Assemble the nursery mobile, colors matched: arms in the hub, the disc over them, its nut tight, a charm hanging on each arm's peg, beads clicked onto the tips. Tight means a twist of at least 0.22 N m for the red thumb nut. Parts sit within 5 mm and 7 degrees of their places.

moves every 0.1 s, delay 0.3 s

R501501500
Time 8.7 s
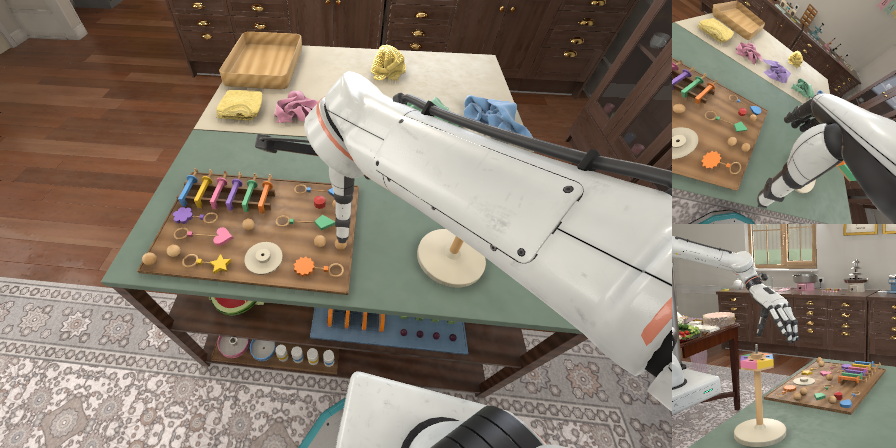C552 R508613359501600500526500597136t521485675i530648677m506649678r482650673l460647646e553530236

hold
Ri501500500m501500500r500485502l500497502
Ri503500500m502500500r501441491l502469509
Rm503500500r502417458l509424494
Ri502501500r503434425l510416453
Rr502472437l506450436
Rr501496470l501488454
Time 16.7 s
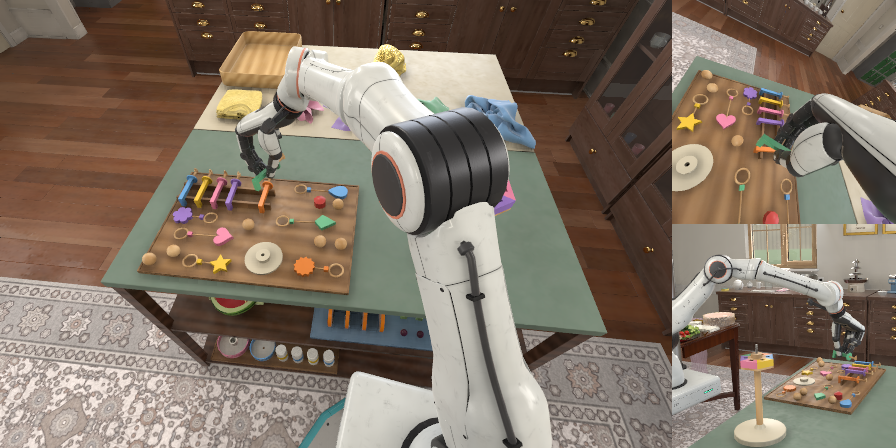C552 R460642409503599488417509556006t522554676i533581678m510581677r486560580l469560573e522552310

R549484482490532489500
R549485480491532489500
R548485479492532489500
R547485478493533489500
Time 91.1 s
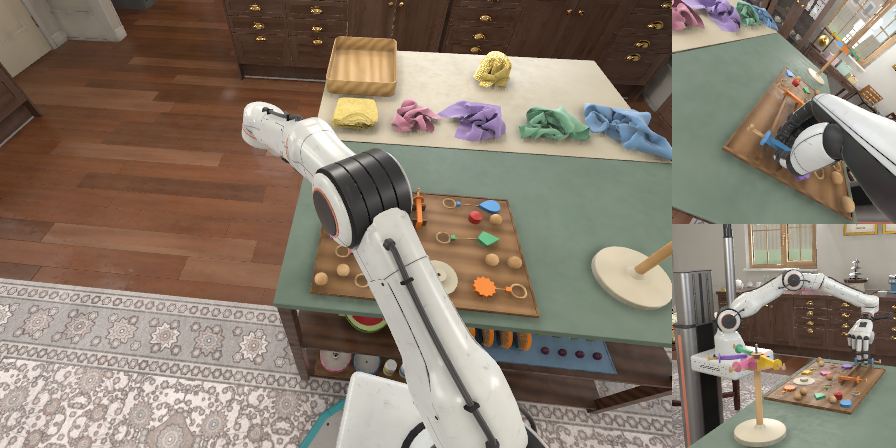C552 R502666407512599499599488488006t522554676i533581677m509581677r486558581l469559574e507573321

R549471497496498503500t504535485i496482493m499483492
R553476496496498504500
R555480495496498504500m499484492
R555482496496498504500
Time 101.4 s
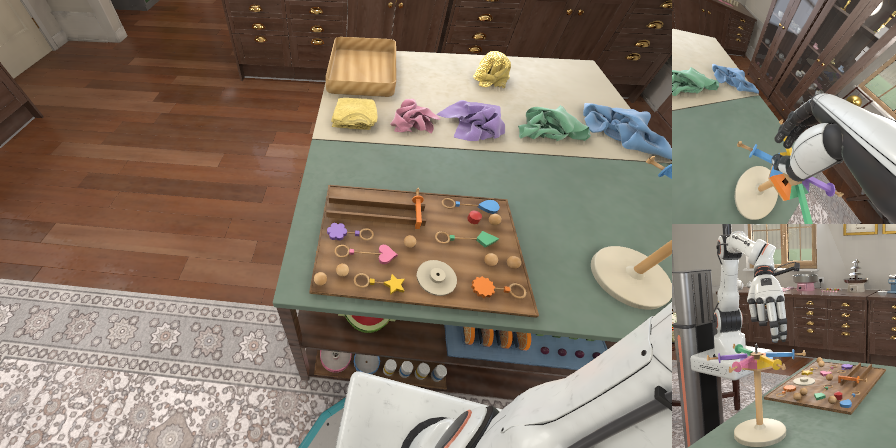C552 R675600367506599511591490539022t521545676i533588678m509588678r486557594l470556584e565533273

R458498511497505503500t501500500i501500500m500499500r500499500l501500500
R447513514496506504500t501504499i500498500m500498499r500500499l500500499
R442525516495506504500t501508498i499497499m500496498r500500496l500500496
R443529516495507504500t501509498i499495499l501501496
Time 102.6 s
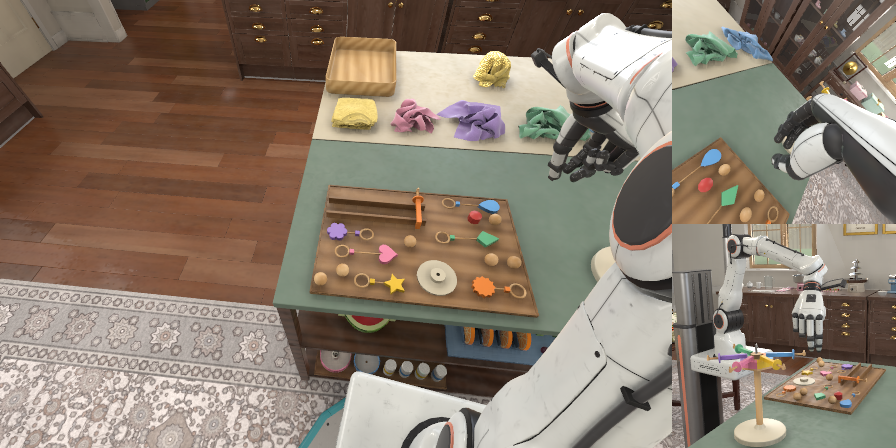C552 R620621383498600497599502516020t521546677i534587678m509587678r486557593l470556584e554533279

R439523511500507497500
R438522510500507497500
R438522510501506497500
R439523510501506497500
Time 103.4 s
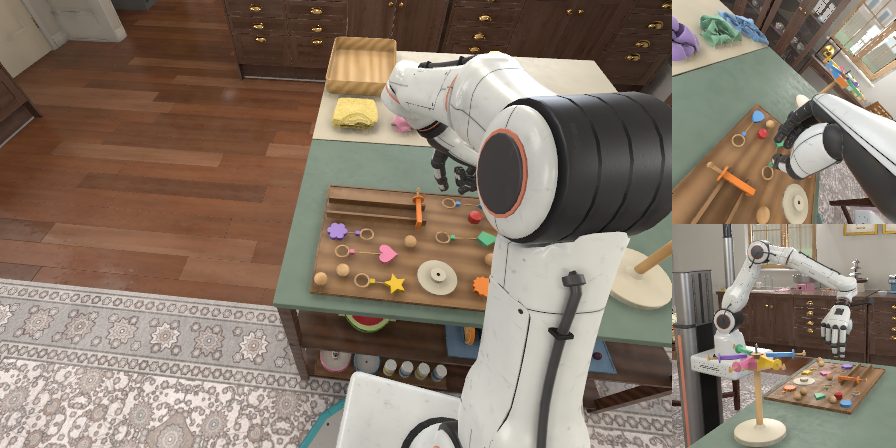C552 R569642395508600497599491495020t521546677i534587678m509587678r486557594l470556585e540540297

R483527505
R494521503501501501500
R500511501
hold
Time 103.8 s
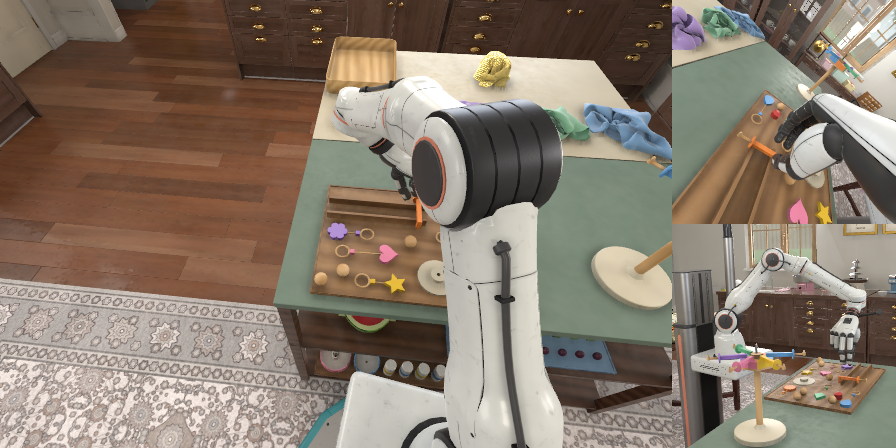C552 R551655399513599498598487487020t521546677i534587678m509587678r486557594l470556585e531549308

hold
hold
hold
hold
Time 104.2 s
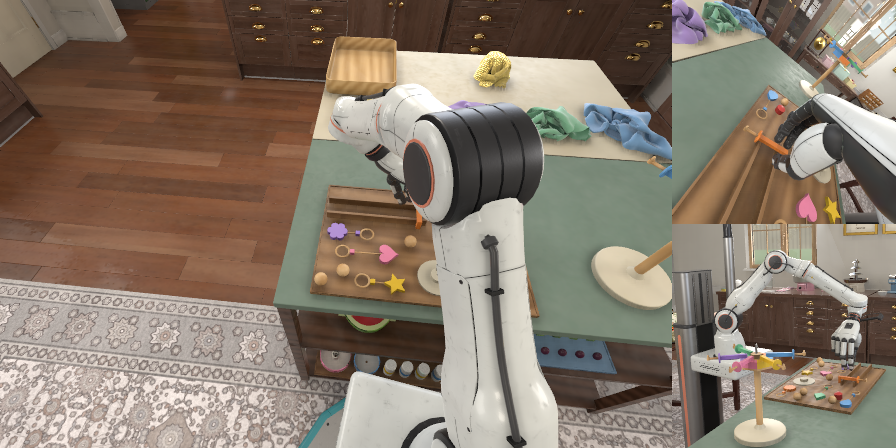C552 R551659400513599499598487487020t521546677i534587678m509587678r486557594l470556585e530551311

R502500499
hold
hold
hold
hold
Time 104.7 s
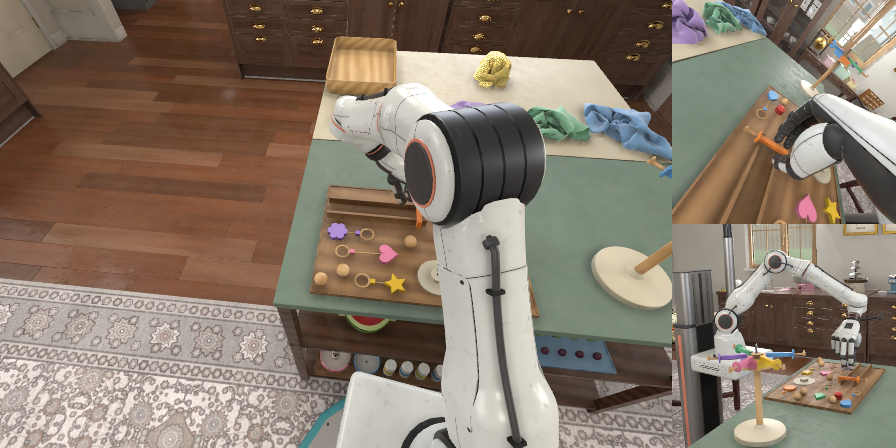C552 R551659400512599499598488487020t521546677i534587678m509587678r486557594l470556585e530551311

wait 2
R511508499
R520516499
R521521499
R515521499500499500500
R509519499
R505515498500500500500
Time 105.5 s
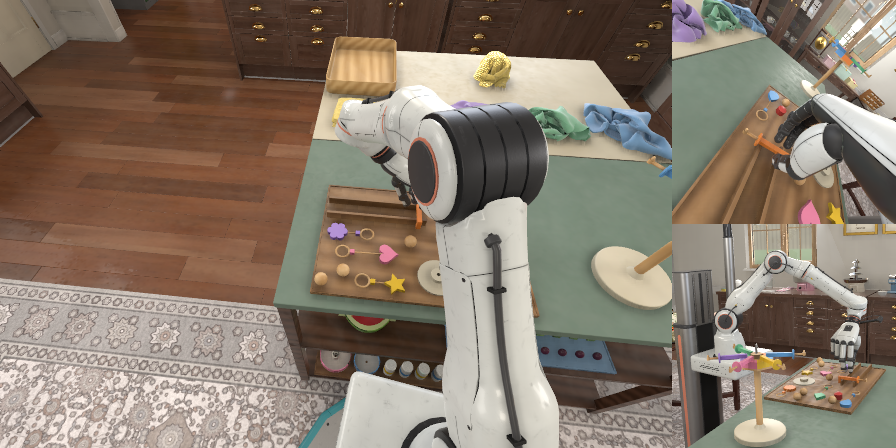C552 R555662400512599499598488487020t521546677i534587678m509587678r486557594l470556585e531552312

R502509498
hold
hold
hold
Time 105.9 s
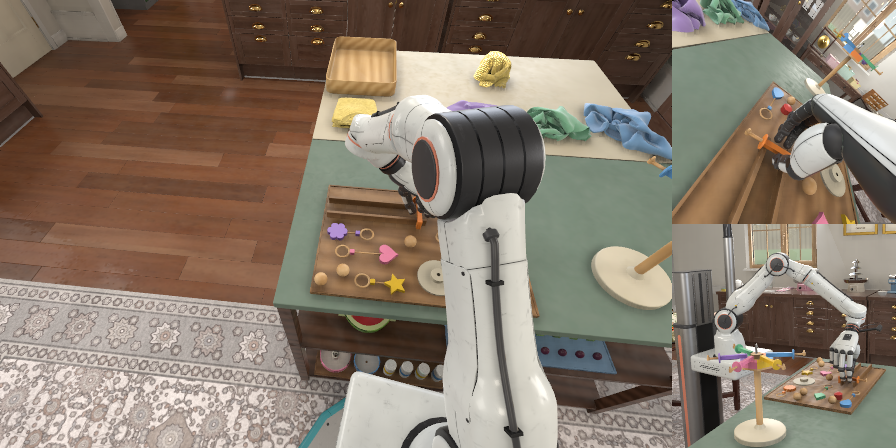C552 R559670400512599498598488488020t521546677i534587678m509587678r486557594l470556585e533554314

Rt500506500i500495500m500495500
hold
Rt500506500i500495500m500495500
Rt500505500i500495500m500494500
Rt500500499i500497500m500499500
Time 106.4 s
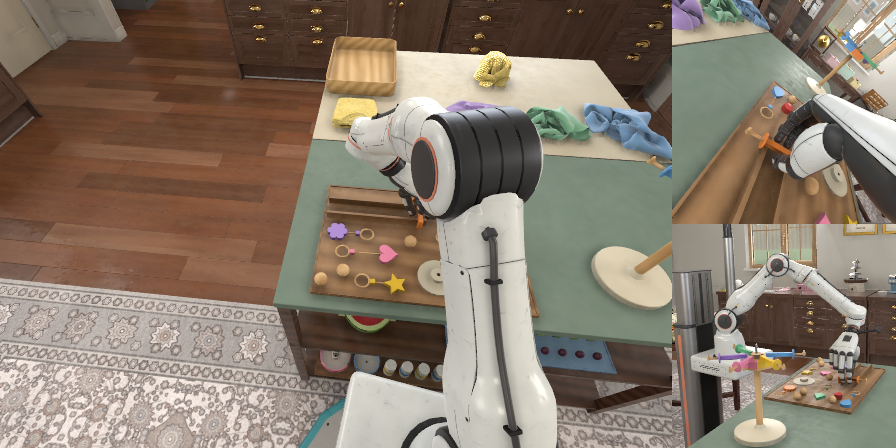C552 R559671400512599498598488488020t521546677i534587678m509587678r486557594l470556585e533554315

Rt501514495i498494497m499493496r500500498l500500498
Rt503528489i497488495m499487493r500500496l500500496
Rt504530488i497488495m499486493r500500496l501500496
Ri497486495r500500496l501501496
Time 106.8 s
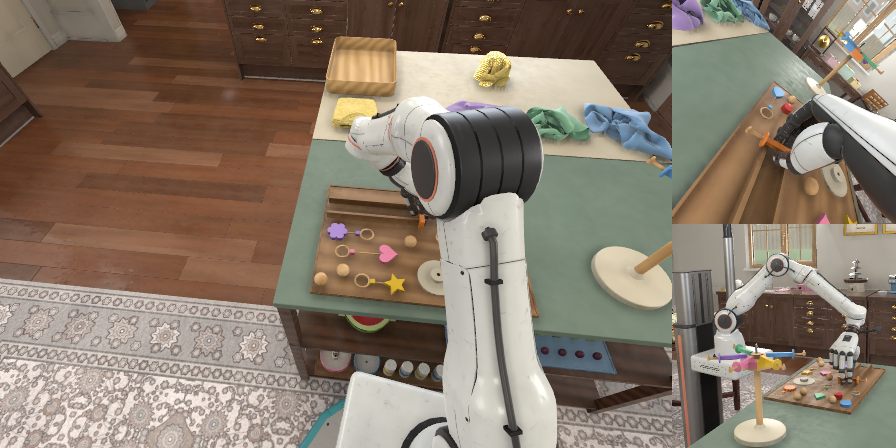C552 R559671400512599498598488488010t521551677i534581679m509583679r486557594l470556585e533554315

Ri498487495r500500496l501501496
Rt503526490r500501496
Rt503530488i497485494m499485493r500501496l500501497
Rt504533486i496483493m499483492r500501496l500501497
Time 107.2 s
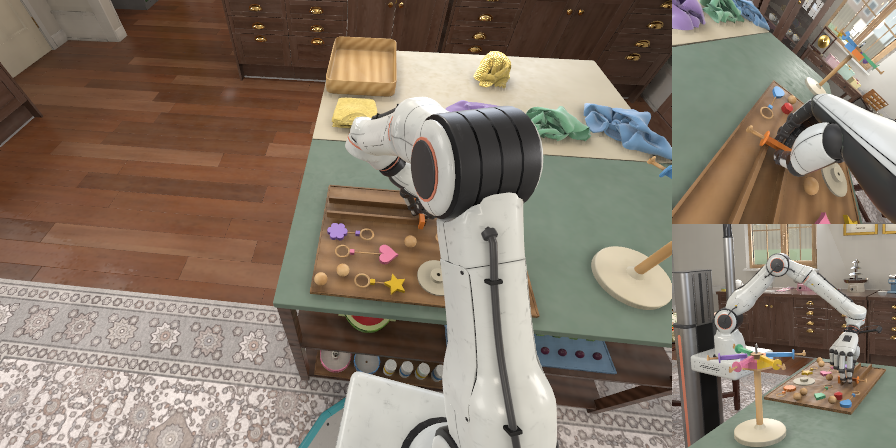C552 R559671400512599498598488488006t521554676i533581678m509582678r486557589l470556580e533554315

R500496499t504535485m499483491r499501496l500501497
R500488499t503529488i498486494m499486493r499501496l500501497
R502475499t503524491i498488496m498488495r499501497l500501497
R504463499500499501500r500502498l500501498
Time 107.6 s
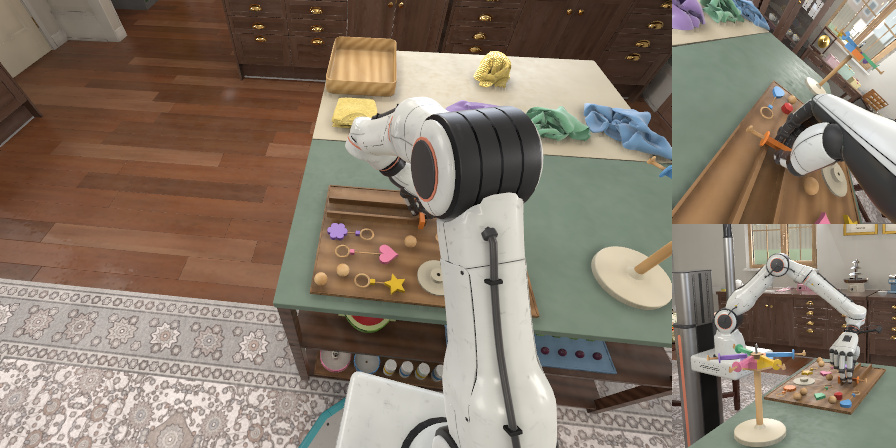C552 R559671400512599498598488488006t521554676i533581678m509582678r486558584l470558576e533554315

R512457497499496503500
R525456495496491505500t503528489i498485494m500487493r500502499
R538460493494487507500t504532486i497484493m500485492
R546464493494484510500t504535484i497482492m499483491
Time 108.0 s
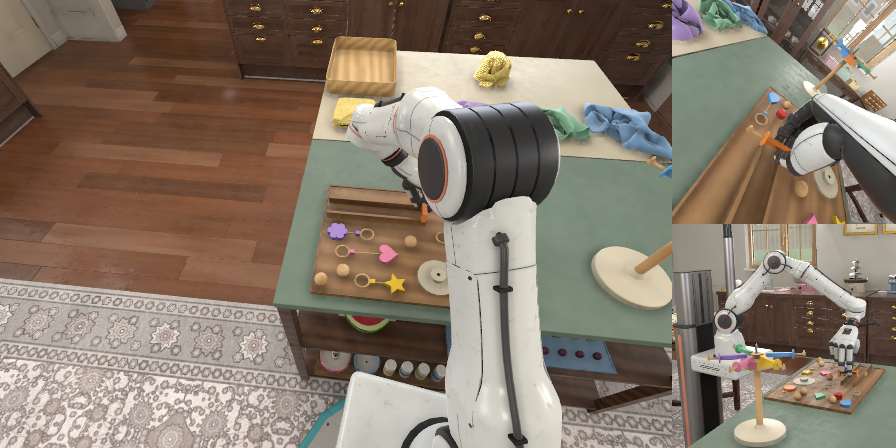C552 R560663399512599498599488488006t521554676i533581678m509582678r486559580l469559572e534550310

R549470491494483511500t504535485
R551473491494482512500i497482493
R552475491494480512500
R553476491495480512500
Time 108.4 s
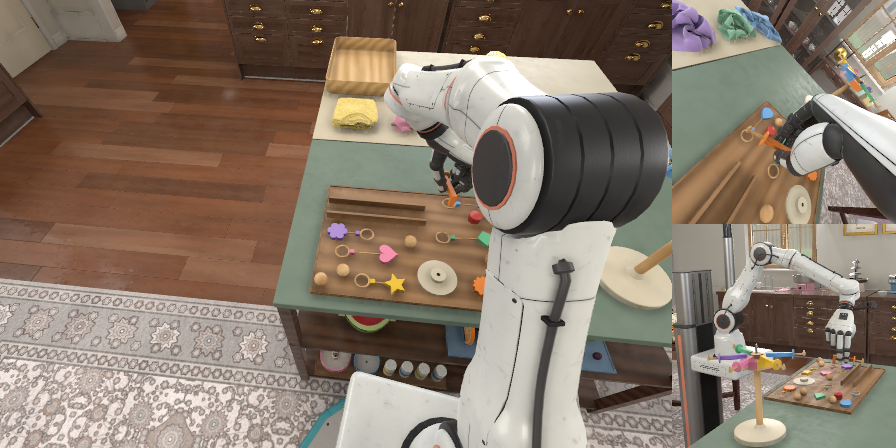C552 R574644397501600492600499507006t521554676i533581678m509581677r486560579l469559572e542541298

R551478489497481512500
R551477488499480512500
R549475487502480511500
R548472485504480509500
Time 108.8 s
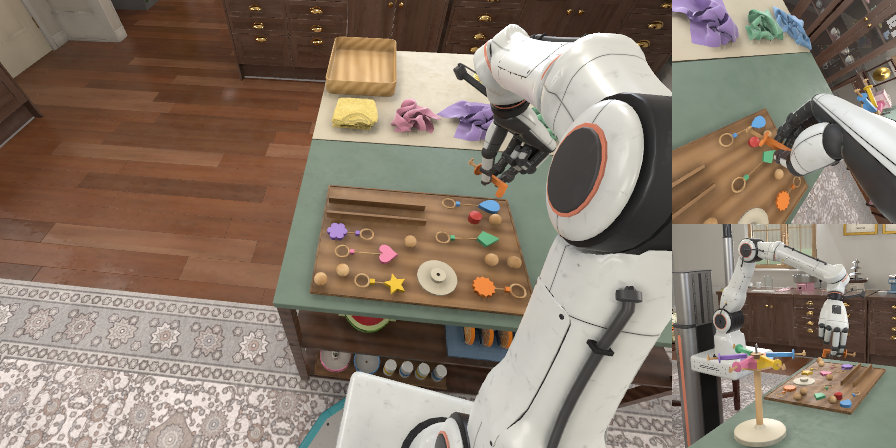C552 R595632392486597480592520534006t521554676i534581678m508581677r486560579l469559572e552537291

R546470484507480507500
R545469483509480506500
R544468481510481504500
R543469481511481503500
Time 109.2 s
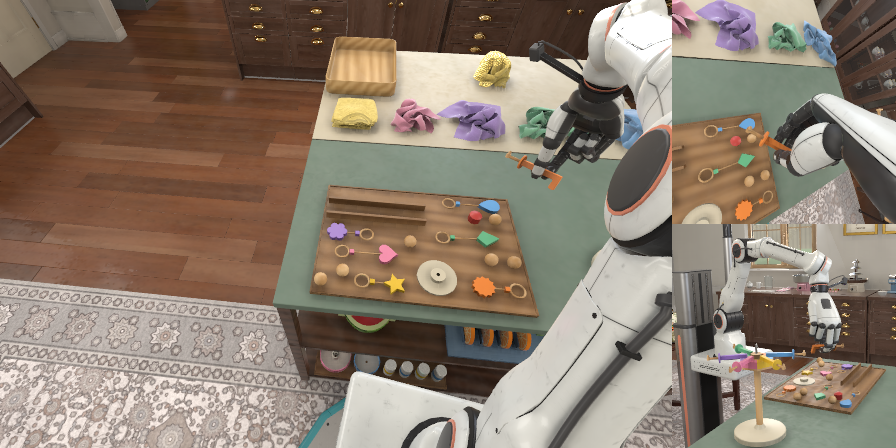C552 R616621386477594474573534560006t521554676i534581678m508581677r486560579l469559572e562537288

R543470480512480502500
R545473480512480502500
R544479480511481502500
R542488481511482502500
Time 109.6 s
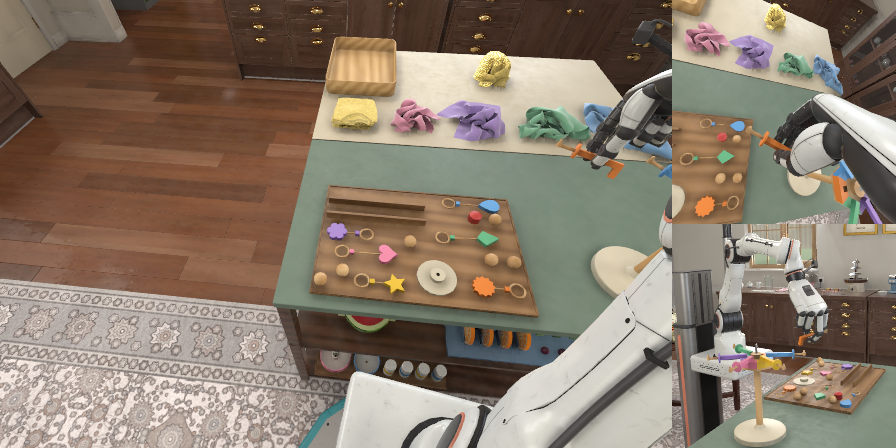C552 R636607379477595481548529583006t521554676i534581678m508581677r486560579l469559572e570538283

R532499485509485502500
R519510491505491501500
R507513496501496501500
hold
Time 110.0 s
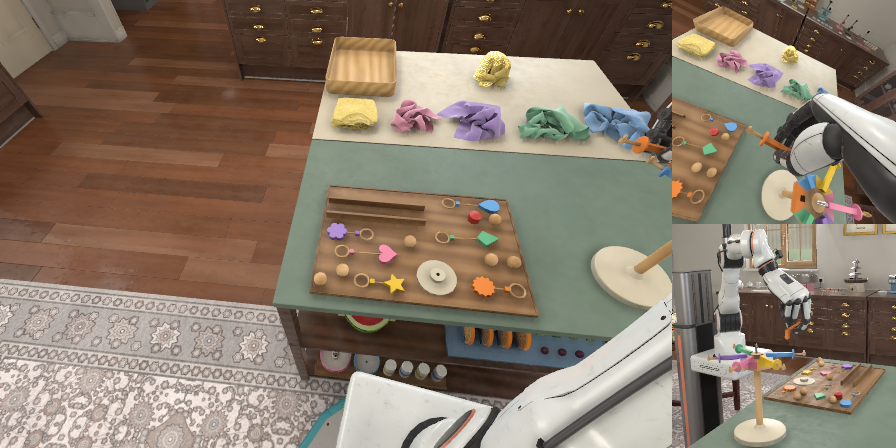C552 R653598371479597489524516596006t521554676i534581678m508581677r486560579l469559572e583543282

Rt504532487i496483494m499485493r499501500
Rt503525491i497487495m500488495r499501499
Rt503524491m500489495
Rr500501500
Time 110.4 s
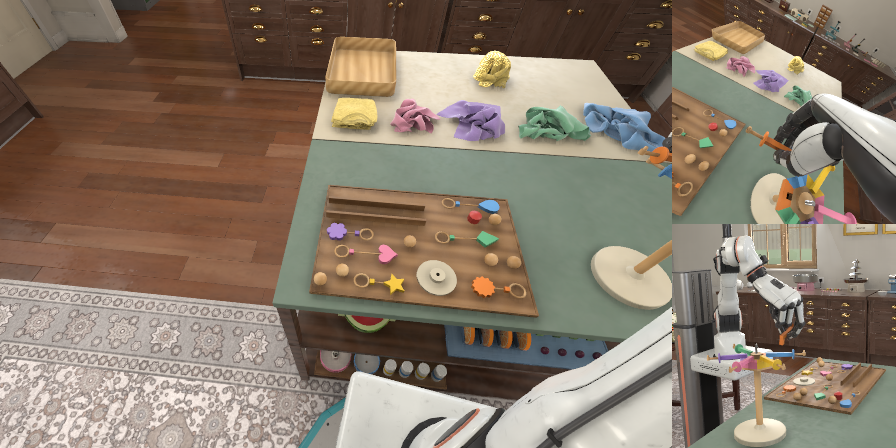C552 R661601368478597493512509599006t521554676i534581678m508581677r486560579l469559572e589547283

hold
R497501500
R496501500
R497501499
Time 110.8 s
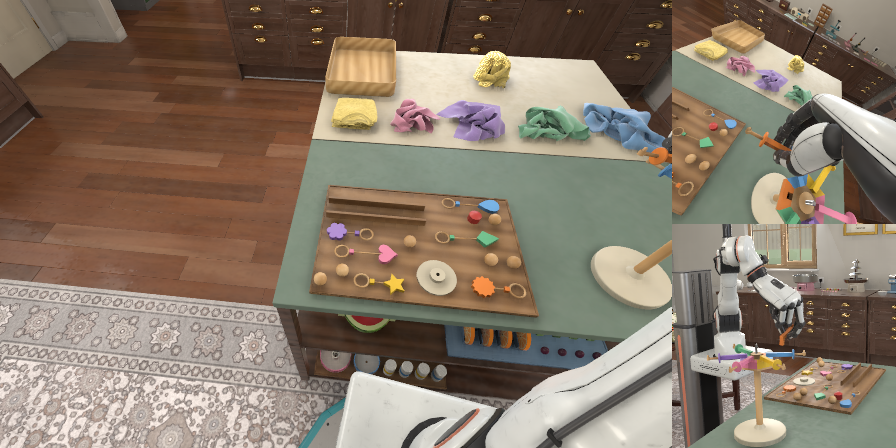C552 R661601368478597493512510599006t521554676i534581678m509582678r486561579l469559572e589547283

hold
hold
hold
hold
hold
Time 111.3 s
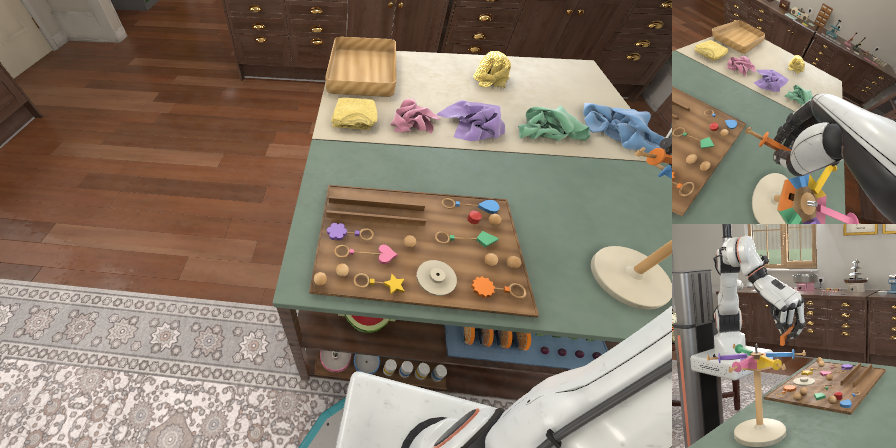C552 R660601368478597493512510599006t521554676i534581678m509582678r486562579l469559572e588547283

R503501488500500501500
R508503477499501502500
R511503470499501503500t503526490i497486495m499488494
R510504470498501503500t503524491i497487495
R508507474498501502500t503526490i497486494
R506509481t504529488i497484493m499486493
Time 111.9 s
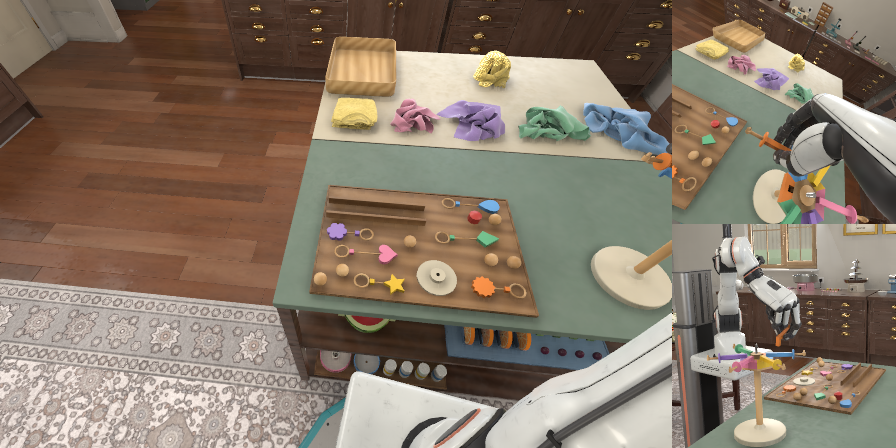C552 R662602364477597493513511599006t521554676i534581678m509582678r486562579l469559572e589546281

R503508491499500501500i497485494
R500506499t503524491i497487495m499489495
R499505502
R499505501i498487495
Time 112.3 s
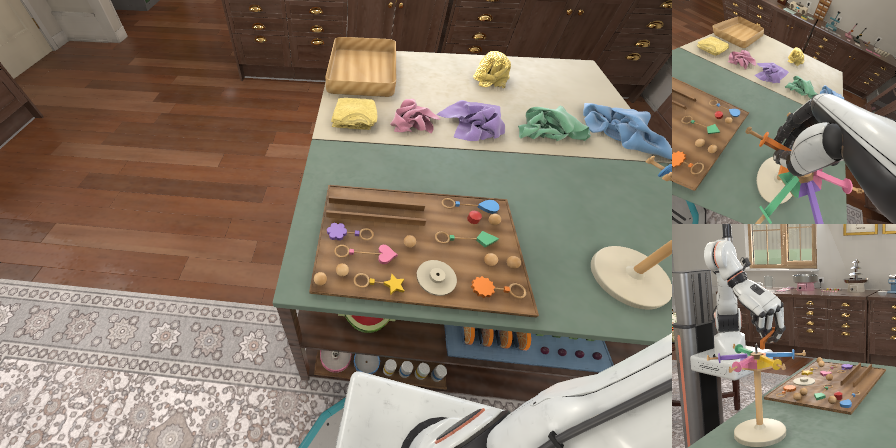C552 R665604353474596492514512598006t521554676i534581677m509581678r486562579l469559572e590546278

R500504501
R500503502
R500502502501500498500
R500503500503500497500
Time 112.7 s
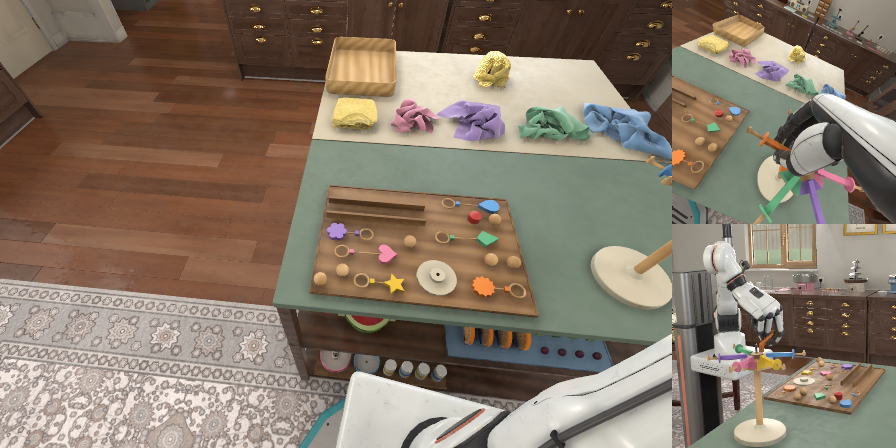C552 R666606353473596491513513598006t521554676i533581678m509581678r486562579l469559572e591547278

R498503498505499494500t503526490i497486495m499488494
R496505495507499492500
R493506493509499490500
R492508492509499489500t503529488i497483493m500487494
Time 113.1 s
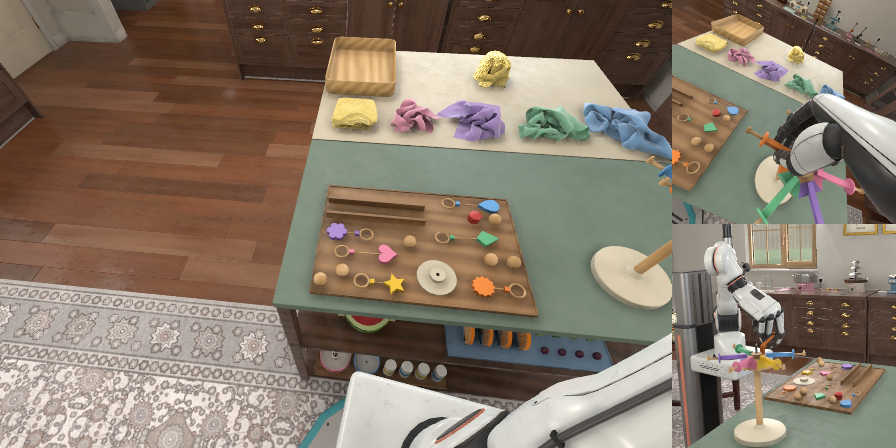C552 R667608354475597492513511598006t521554676i534581678m509581678r486562579l469559572e591546278

R494506494506500493500t504533486i497482492m500485493
Rt504534485i496481492m499484493
R500502500500500500500
Rt504532487i496483493m499485493
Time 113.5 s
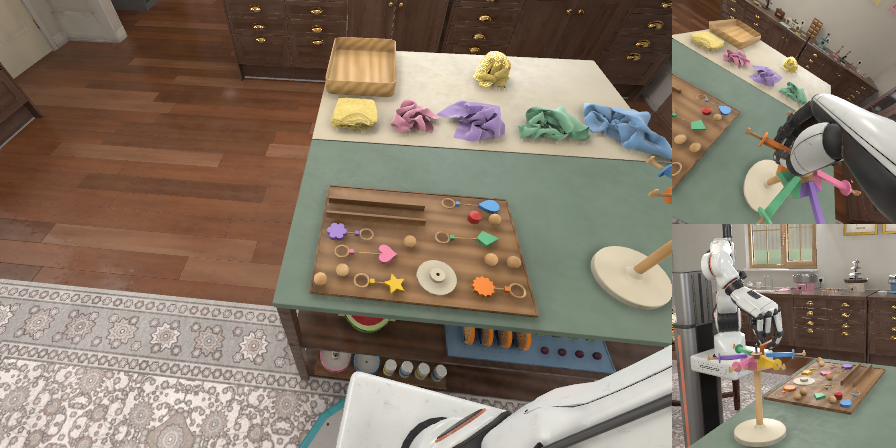C552 R665610353490599503512498599006t521554676i534581678m509581677r486562579l469559572e580539271

R499501499500500500500t503525491i498486495m500489495r500500499
R500506498502500500500t503524491i498487495
R501510497504500501500
R501508497
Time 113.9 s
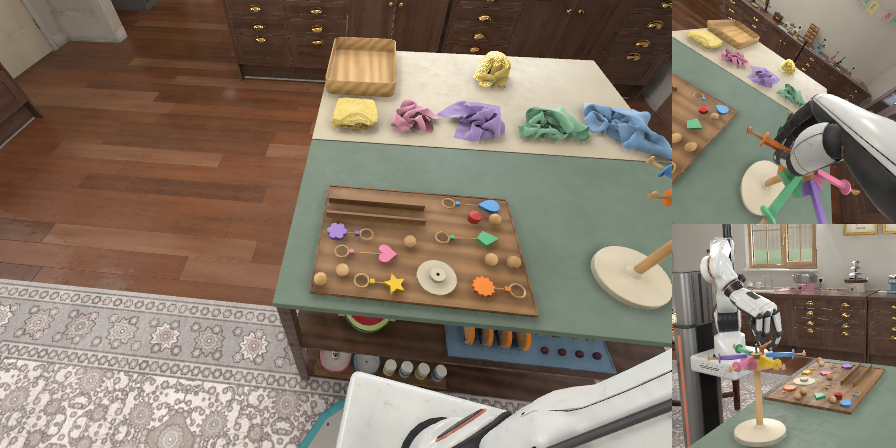C552 R665611352491599505512496599006t521554676i533581677m509581678r486562579l469559572e579538270

R500504498502501500500t502526490i497486495
Rt503529488i497484494m498486494
Rt504533486i497482493m498485493
Rt503526489i497486494m499488494r499500500
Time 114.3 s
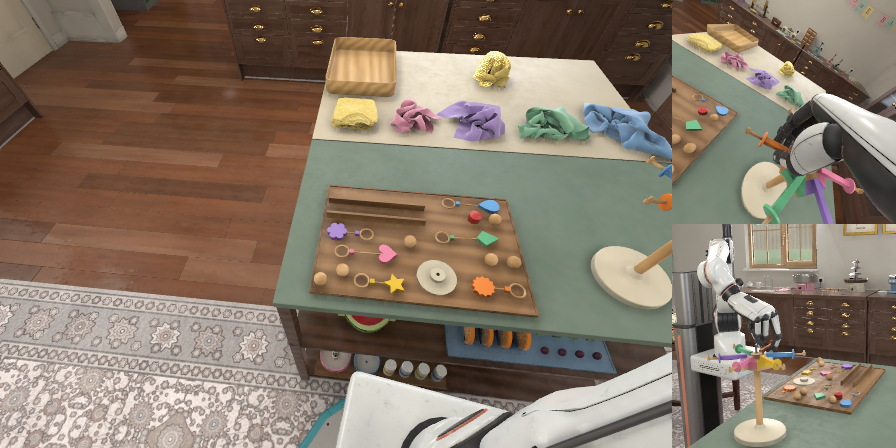C552 R665613352490599509512492599006t522554676i534581678m509581678r486561579l469559572e579538270

Rt501509497i499495498m501496498r499500500
Rt500499500i500501500m501500500r501500500
Rt500499500i500501500m500501500r501500500
Rt500498500i499502500m500502500
Rt500498500i499502500m500502500
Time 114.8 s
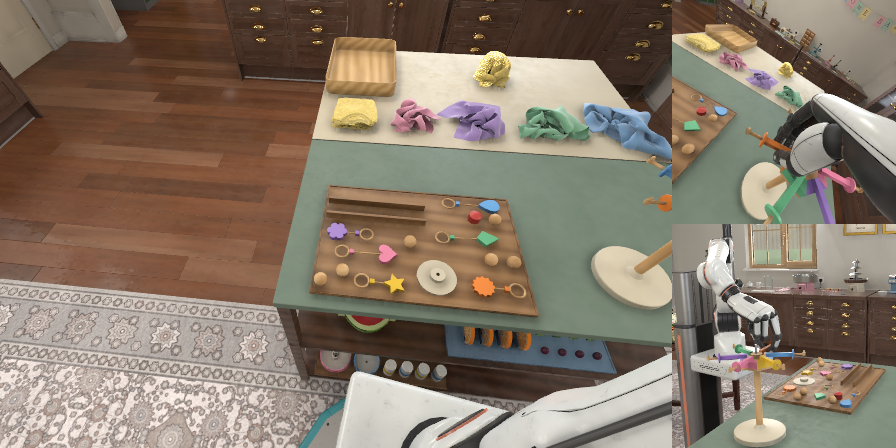C552 R665614352491599510513492599007t521553676i534581678m509582678r485561579l469559572e579537270

Rt500494500i500505500m500505500r499499502l500499502
Rr500496504
Rr500497508l500499506
Rr500499505l502496506
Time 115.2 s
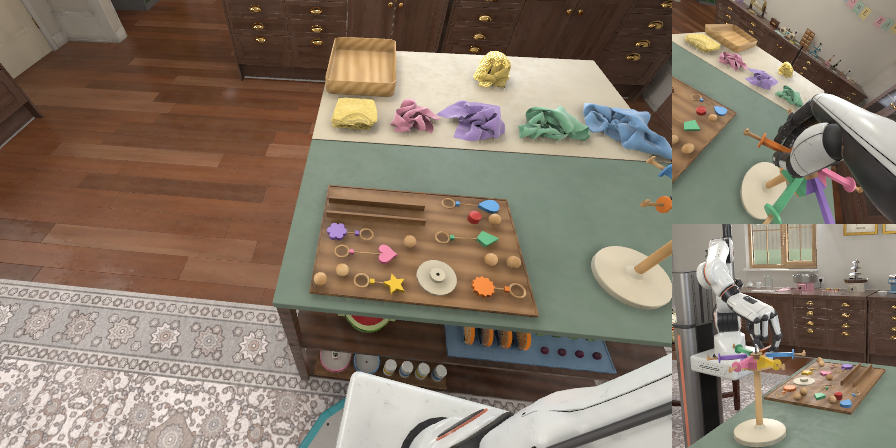C552 R665614352491599510513492599013t521550676i533584678m509585678r486561579l469559572e579538270

R499498500r500499504l501498507
R499485500500499500500r500500503l501499506
R499471499r500500503
R498465498r500500503
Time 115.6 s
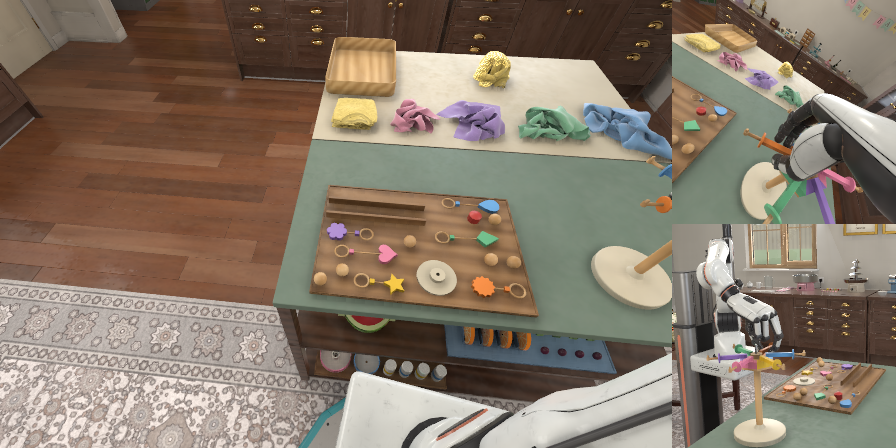C552 R665614352491599510513492599021t521546676i533588678m509589678r486558587l470556579e579538270

R498470499r500500503l500500501
R499482500r500500503
hold
hold
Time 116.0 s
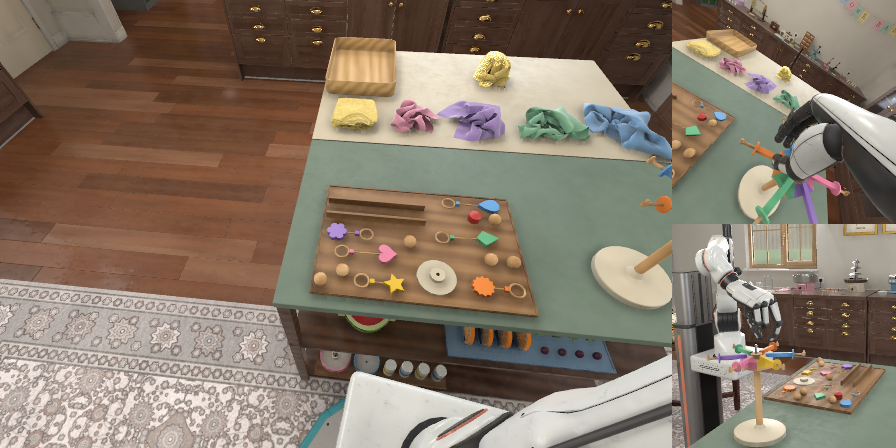C552 R665603352491599510512492599022t521545676i533588678m509589678r486557590l470556584e578537269

hold
hold
Rt500498501i500503501m500499499
Rt499485503i499518504m499489491
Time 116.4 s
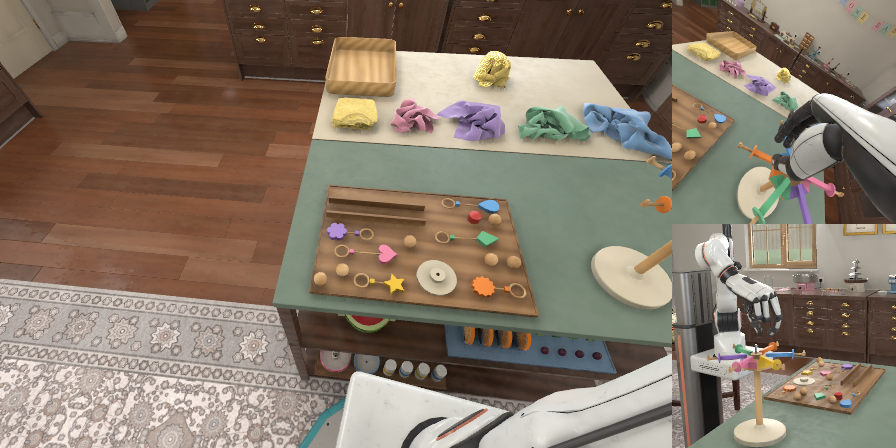C552 R665599352490599509512492599022t521545676i533588678m509589678r486557593l469556584e578537269

Rt499464504i495537504m498474466
Rt501455500i492547498m499475444
Rt501457495i493539494m501491448
Ri493522495m501499472
Rm501499490
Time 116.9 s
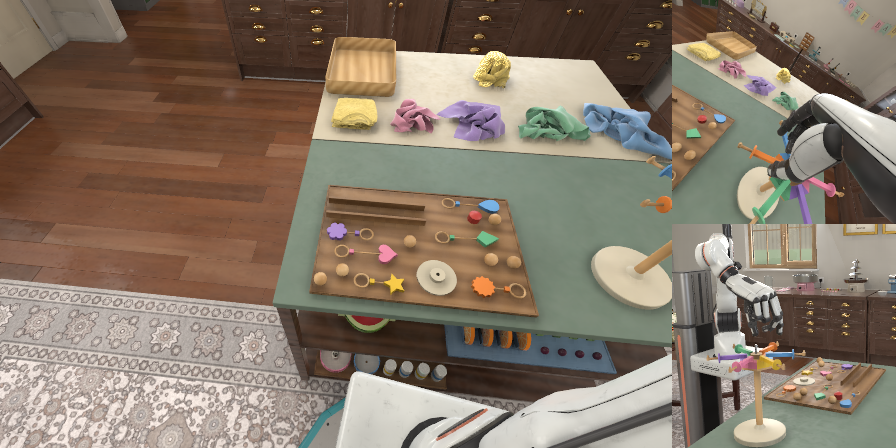C552 R665599352490599510512492599052t520519681i530618683m507566651r486557593l469556584e578537269

Rm500500493
hold
Rm500501497
hold
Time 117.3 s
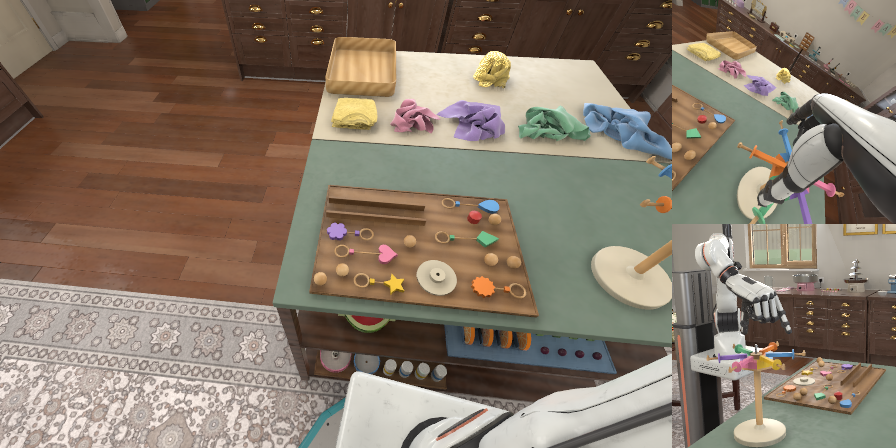C552 R665599352490599510512492599098t521485675i522648677m509560610r486557593l469556584e578537269

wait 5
R488493498498504500500t500509502i499496501
R476488496495509501500t500515501i499491501
R460497494492515502500t500516501i500488501
R449513493489520503500t500511500i500492499
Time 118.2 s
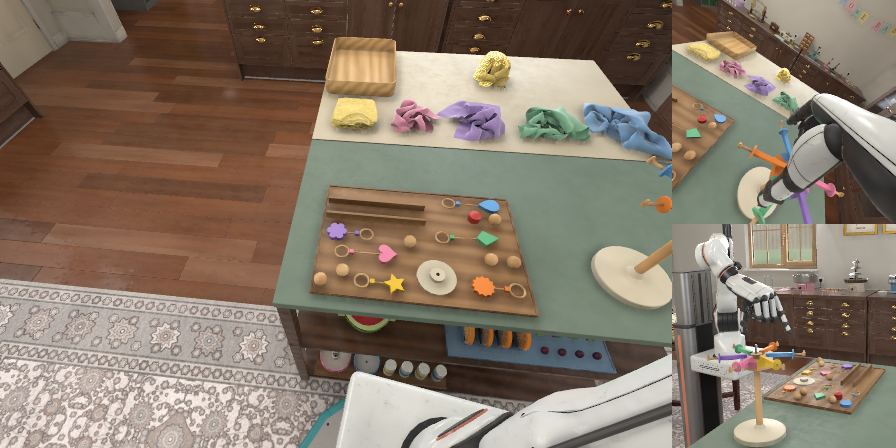C552 R665599351490599509513492599098t521485675i522647677m509562605r486557593l469556584e578537269

R444524493487522503500t500511500
R445529494487522503500t500513500i500494499
R448533496488521503500t500512500i500489500
R450535498488521502500t500510499i500488500
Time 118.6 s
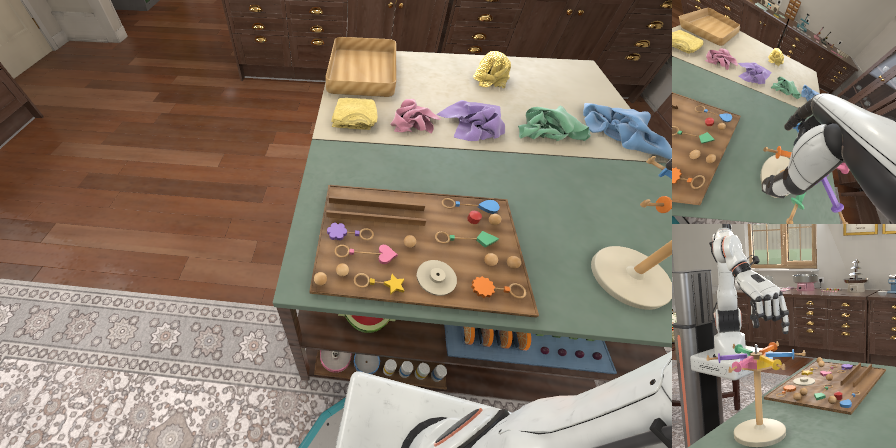C552 R647600349487599499538506592072t521504677i521631678m509562605r486557593l469556584e562531264

R451536499489521501500t500509495i500488500
R452536499490521501500t500509488i500488492
R454535499491520500500t501509484i501488485
R455534499493520498500t500503491i502489480
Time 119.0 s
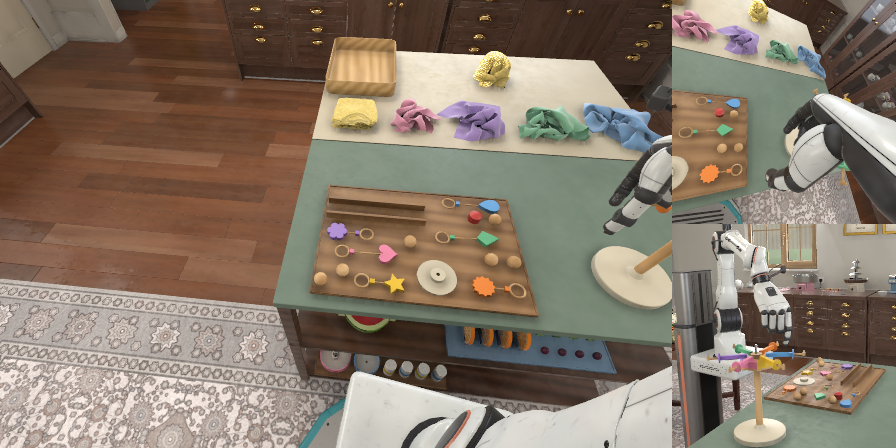C552 R624614347481597487565522573050t521519676i521619678m509562605r486557593l469556584e547528256

R454532497495520496500t502505490i501497491
R453530495497520495500t501505494i501496494
R453528493499520494500t501503496i501499498
R451528491501520494500t501500499
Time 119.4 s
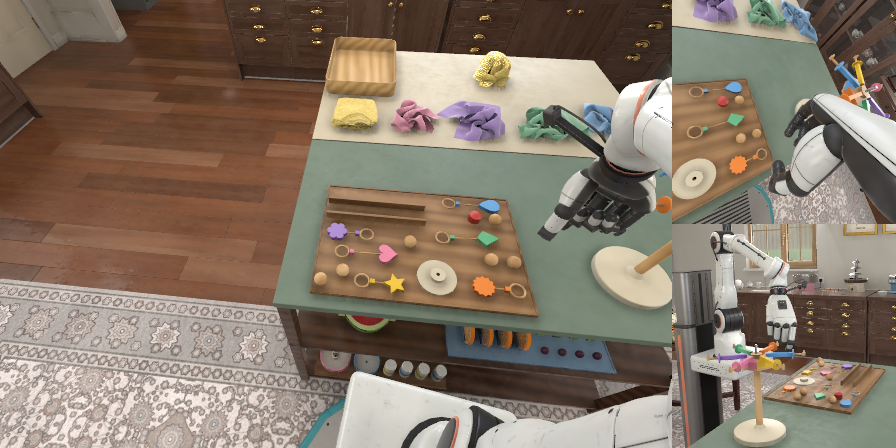C552 R604628347479596483584527547032t522529661i523602659m509562605r486557593l469556584e543528252

R449529490502520494500
R447531489502522493500t500500499
R446533488503522493500
R448535489503521494500
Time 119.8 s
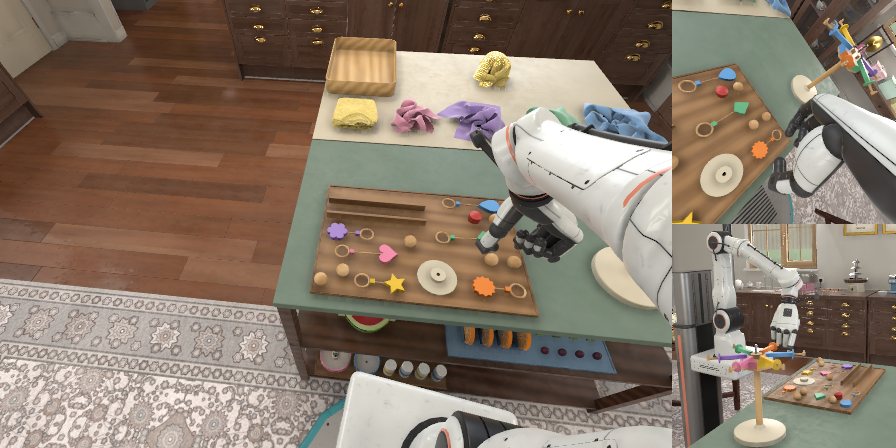C552 R583640345486598489597516519028t524532655i524600656m509562605r486557593l469556584e542528248

R456536492502519495500
R466536497502516497500
R479531500501511499500
R491524502500506501500
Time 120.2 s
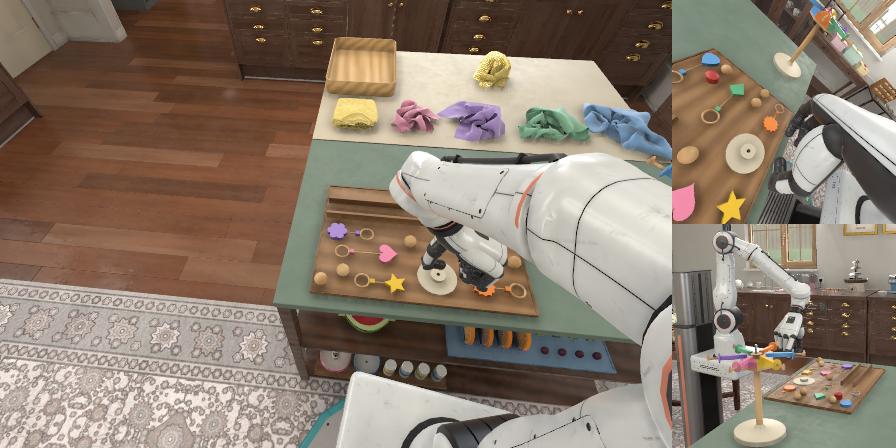C552 R561654341497600498599503488027t524533654i524601656m509562605r486557593l469556584e543528256

R498515503500503502500
hold
R501501500
hold
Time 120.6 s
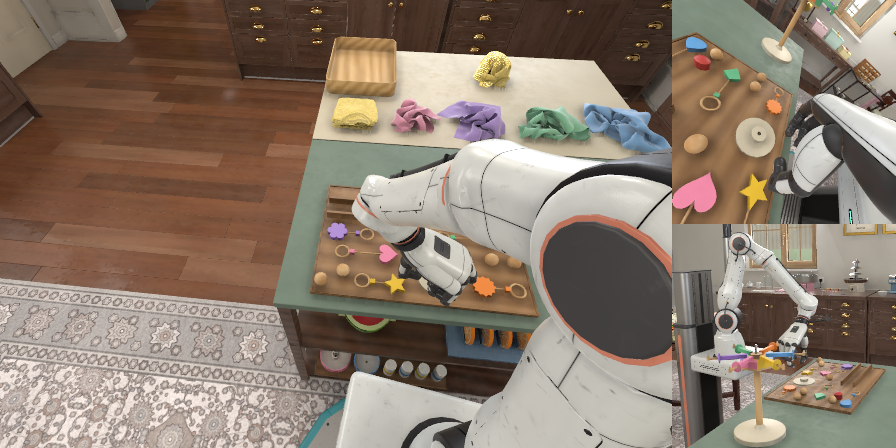C552 R553666342501600501597499475027t524533654i524601656m509562605r486557593l469556584e538530272

hold
hold
hold
R502501499
